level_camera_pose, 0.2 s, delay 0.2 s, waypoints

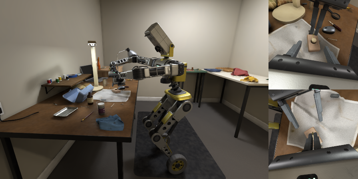R -203 309 1329, 15 88 -45, -94 -1 -33, 5. L -176 321 1277, -31 60 74, 93 2 38, 78. Base. Camera 424, 0 28 96, 100 0 0
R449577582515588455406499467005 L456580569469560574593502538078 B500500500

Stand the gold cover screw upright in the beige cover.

R448579585513594470410499457000 L459586570456548576587501550078 B500500499
